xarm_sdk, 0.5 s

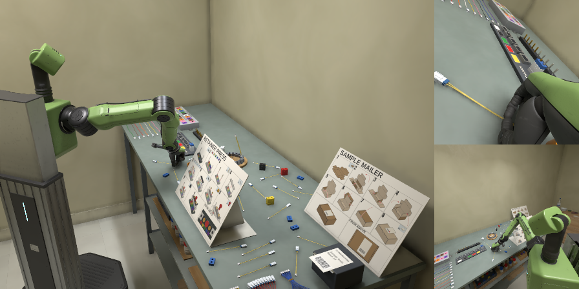R 454 -380 -5, 5 5 -100, 99 9 6, 0, tips 18 38 106, 19 51 107, 7 43 71, -10 40 63. Base. Camera -1138 -1252 913, 85 34 -41, 37 -93 -1
arm.set_servo_cartesian([453.5, -380.1, -4.9, 176.7, -2.5, 95.2])
arm.set_gripper_position(0)
arm.move_thumb(17.8, 38.2, 105.5)
arm.move_index(19.4, 50.9, 107.4)
arm.move_middle(6.5, 43.4, 70.9)
arm.move_ring(-10.1, 40.2, 63.4)
base.move(0.0, 0.0, 0.0)

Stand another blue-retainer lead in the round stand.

arm.set_servo_cartesian([454.5, -380.1, 15.5, 169.3, 1.8, 86.7])
arm.move_thumb(17.9, 39.0, 105.1)
arm.move_index(19.6, 49.6, 106.8)
arm.move_middle(6.5, 43.3, 71.0)
arm.move_ring(-10.1, 40.2, 63.8)
